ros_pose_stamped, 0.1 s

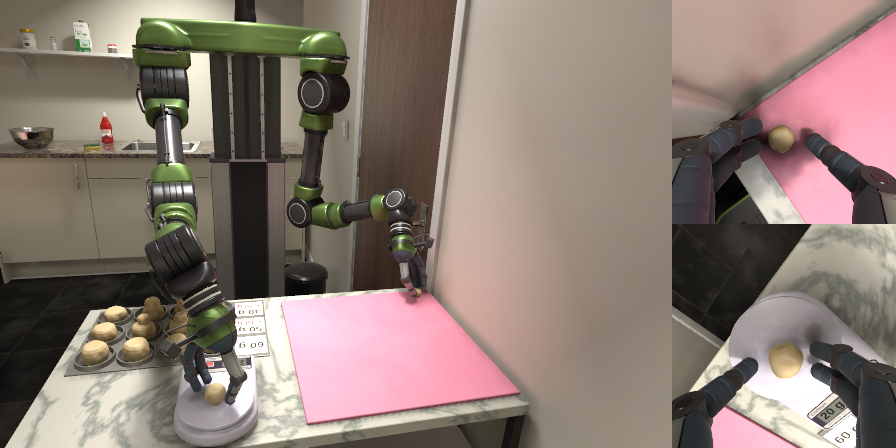R 753 -84 70, 0 0 -100, -71 -71 0, 49, tips 0 -34 146, 12 33 147, -12 33 147. L 395 435 37, 26 31 -92, 77 -64 0, 41, tips 0 29 146, 12 -29 147, -12 -29 147. Base. Camera 1361 -34 563, -92 22 -32, 22 97 4
right_pose: {position: {x: 0.7528, y: -0.0836, z: 0.0704}, orientation: {x: 0.923, y: -0.384, z: 0.000, w: 0.001}}
right_gripper: {position: 0.0493}
right_thumb: {thumb_x: 0.0000, thumb_y: -0.0336, thumb_z: 0.1456}
right_index: {index_x: 0.0115, index_y: 0.0327, index_z: 0.1472}
right_middle: {middle_x: -0.0115, middle_y: 0.0330, middle_z: 0.1468}
left_pose: {position: {x: 0.3947, y: 0.4346, z: 0.0369}, orientation: {x: -0.887, y: -0.413, z: -0.185, w: 0.088}}
left_gripper: {position: 0.0411}
left_thumb: {thumb_x: 0.0000, thumb_y: 0.0295, thumb_z: 0.1456}
left_index: {index_x: 0.0115, index_y: -0.0286, index_z: 0.1466}
left_middle: {middle_x: -0.0115, middle_y: -0.0289, middle_z: 0.1467}
base: {forward: 0.0000, left: 0.0000, turn_left: 0.000}

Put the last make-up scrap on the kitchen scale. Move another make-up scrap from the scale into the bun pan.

right_pose: {position: {x: 0.7530, y: -0.0835, z: 0.0632}, orientation: {x: 0.923, y: -0.384, z: 0.001, w: 0.000}}
right_gripper: {position: 0.0275}
right_thumb: {thumb_x: 0.0000, thumb_y: -0.0216, thumb_z: 0.1456}
right_index: {index_x: 0.0115, index_y: 0.0197, index_z: 0.1471}
right_middle: {middle_x: -0.0115, middle_y: 0.0210, middle_z: 0.1468}
left_pose: {position: {x: 0.3947, y: 0.4342, z: 0.0299}, orientation: {x: -0.887, y: -0.413, z: -0.185, w: 0.088}}
left_gripper: {position: 0.0198}
left_thumb: {thumb_x: 0.0000, thumb_y: 0.0175, thumb_z: 0.1456}
left_index: {index_x: 0.0115, index_y: -0.0166, index_z: 0.1466}
left_middle: {middle_x: -0.0115, middle_y: -0.0169, middle_z: 0.1467}
base: {forward: -0.0001, left: 0.0000, turn_left: 0.000}
